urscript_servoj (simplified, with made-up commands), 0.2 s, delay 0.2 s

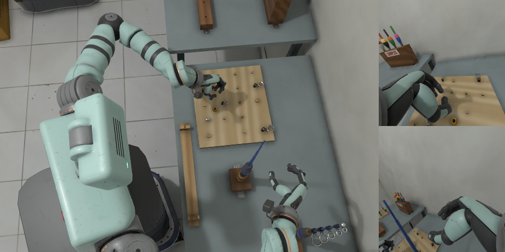R joints 82 97 -55 121 114 -30 79, 516 -173 410, 4 86 -50, 100 -5 -1, 38, tips 13 14 104, 18 64 105, 4 65 105. L joints 50 69 -45 129 58 -81 125, 511 186 162, 16 -42 -89, -94 -35 0, 4, tips 15 -28 91, 15 -51 92, 5 -36 62. Torso joints 178. Base. Camera 225 -274 1305, 12 32 -94, 93 -37 0
right: servoj([1.4230, 1.6906, -0.9685, 2.1155, 1.9837, -0.5305, 1.3860])
right: rq_move(136)
right: set_thumb([0.013, 0.014, 0.104])
right: set_index([0.018, 0.064, 0.105])
right: set_middle([0.004, 0.065, 0.105])
left: servoj([0.8675, 1.2076, -0.7877, 2.2477, 1.0158, -1.4067, 2.1863])
left: rq_move(244)
left: set_thumb([0.015, -0.028, 0.091])
left: set_index([0.015, -0.051, 0.092])
left: set_middle([0.005, -0.036, 0.062])
set_torso([0.178])
set_base([0.000, 0.000, 0.0000])

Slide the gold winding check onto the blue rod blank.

right: servoj([1.4224, 1.6904, -0.9686, 2.1150, 1.9836, -0.5297, 1.3849])
right: rq_move(134)
right: set_index([0.018, 0.064, 0.106])
right: set_middle([0.004, 0.065, 0.106])
left: servoj([0.7018, 1.1422, -0.8146, 2.2148, 0.7836, -1.4375, 2.3425])
left: rq_move(206)
left: set_thumb([0.014, -0.020, 0.091])
left: set_index([0.014, -0.058, 0.092])
left: set_middle([0.005, -0.036, 0.061])
set_base([0.000, 0.000, 0.0001])
